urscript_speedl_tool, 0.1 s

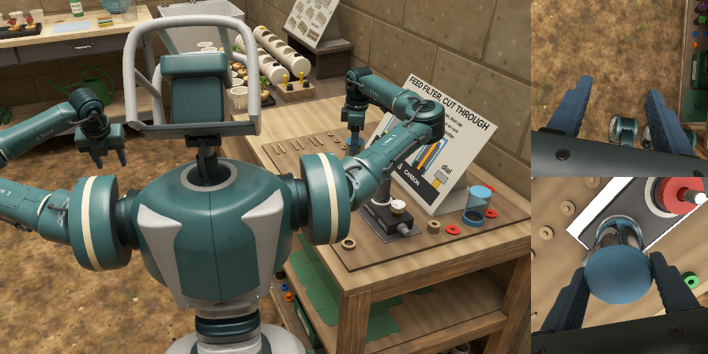R 245 676 1186, 0 100 0, -20 0 -98, 57. L -435 599 998, -5 94 34, 99 0 13, 51. Base. Camera 834, -2 55 83, 100 4 0

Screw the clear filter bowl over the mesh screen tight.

speedl(in_tool([-0.008, -0.006, 0.001, 0.02, -0.01, -0.10]), a=5) # right
rq_move(143) # right
speedl(in_tool([0.000, 0.000, 0.000, 0.00, 0.00, 0.00]), a=5) # left
rq_move(137) # left
set_base([0.000, 0.000, 0.00])
